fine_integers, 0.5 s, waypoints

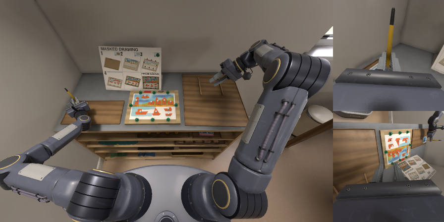R 560 -245 271, -1 64 -77, -1 77 64, 28. L 581 583 97, 81 58 -9, 58 -81 0, 12. Base. Head 0 56. Camera 44 1 767, 56 0 -83, 0 -100 0
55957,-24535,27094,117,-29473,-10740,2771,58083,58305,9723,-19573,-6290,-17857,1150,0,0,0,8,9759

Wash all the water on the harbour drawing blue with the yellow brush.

55958,-24594,27094,124,-29515,-10725,2771,56398,60677,9606,-19643,-6326,-17806,0,-1,2,3,162,9737
